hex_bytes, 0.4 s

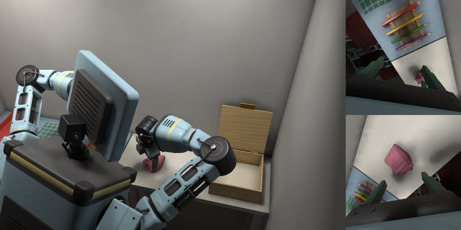R -111 980 904, -6 98 20, 56 20 -80, 94. L -288 909 961, 0 100 0, 81 0 58, 100. Base. Camera 1072, 0 64 77, 100 1 0

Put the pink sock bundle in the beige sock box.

8B077C82F6FE79647F031800800800800800800173800800800
